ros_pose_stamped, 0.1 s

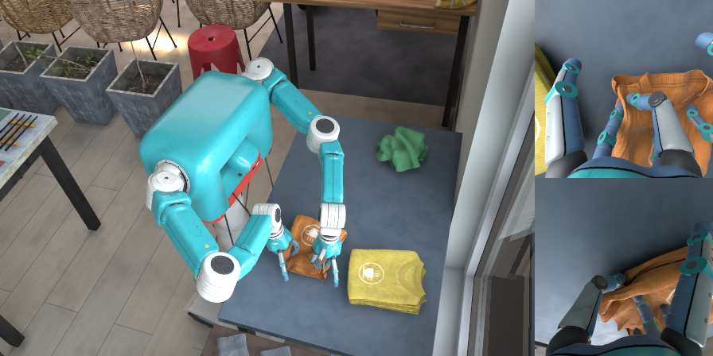R 324 -140 15, 14 9 -99, 85 49 17, 15, tips 0 -7 124, 96 0 109, 0 22 123, -96 0 109. L 457 -135 29, -6 -19 -98, -63 -75 18, 0, tips 0 14 121, 75 0 122, 0 1 123, -75 0 122. Base. Camera 839 -873 1369, -40 54 -74, 87 48 -12
right_pose: {position: {x: 0.3236, y: -0.1403, z: 0.0153}, orientation: {x: 0.497, y: 0.864, z: 0.075, w: 0.040}}
right_gripper: {position: 0.0149}
right_thumb: {thumb_x: 0.0000, thumb_y: -0.0067, thumb_z: 0.1236}
right_index: {index_x: 0.0958, index_y: 0.0000, index_z: 0.1088}
right_middle: {middle_x: 0.0000, middle_y: 0.0216, middle_z: 0.1232}
right_ring: {ring_x: -0.0959, ring_y: 0.0000, ring_z: 0.1085}
left_pose: {position: {x: 0.4572, y: -0.1348, z: 0.0293}, orientation: {x: 0.937, y: -0.337, z: 0.003, w: 0.098}}
left_gripper: {position: 0.0000}
left_thumb: {thumb_x: 0.0000, thumb_y: 0.0139, thumb_z: 0.1215}
left_index: {index_x: 0.0750, index_y: 0.0000, index_z: 0.1218}
left_middle: {middle_x: 0.0000, middle_y: 0.0005, middle_z: 0.1232}
left_ring: {ring_x: -0.0755, ring_y: 0.0000, ring_z: 0.1220}
base: {forward: 0.0000, left: 0.0000, turn_left: 0.000}

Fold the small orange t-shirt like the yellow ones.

right_pose: {position: {x: 0.3233, y: -0.1406, z: 0.0120}, orientation: {x: 0.497, y: 0.864, z: 0.071, w: 0.039}}
right_gripper: {position: 0.0092}
right_thumb: {thumb_x: 0.0000, thumb_y: -0.0007, thumb_z: 0.1236}
right_index: {index_x: 0.0961, index_y: 0.0000, index_z: 0.1085}
right_middle: {middle_x: 0.0000, middle_y: 0.0213, middle_z: 0.1237}
right_ring: {ring_x: -0.0958, ring_y: 0.0000, ring_z: 0.1084}
left_pose: {position: {x: 0.4574, y: -0.1349, z: 0.0292}, orientation: {x: 0.936, y: -0.337, z: 0.003, w: 0.098}}
left_thumb: {thumb_x: 0.0000, thumb_y: -0.0146, thumb_z: 0.1001}
left_index: {index_x: 0.0753, index_y: 0.0000, index_z: 0.1221}
left_middle: {middle_x: 0.0000, middle_y: 0.0383, middle_z: 0.0788}
left_ring: {ring_x: -0.0754, ring_y: 0.0000, ring_z: 0.1221}
